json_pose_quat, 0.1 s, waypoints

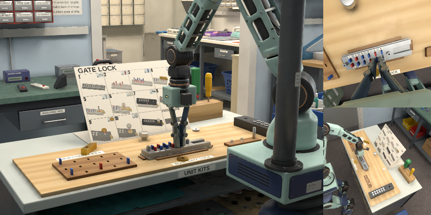R 403 121 937, -1 0 -100, 1 -100 0, 8. Base. Camera -841 912 1395, 84 -49 -23, -50 -86 0
{"arm": {"position": [0.403, 0.121, 0.937], "rotation": [0.001, -1.000, -0.003, 0.003], "gripper": 0.008}, "base": [0.000, 0.000, 0.000]}

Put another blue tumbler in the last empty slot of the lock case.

{"arm": {"position": [0.404, 0.123, 0.954], "rotation": [0.000, -1.000, 0.000, 0.000], "gripper": 0.024}, "base": [0.000, 0.001, -0.001]}
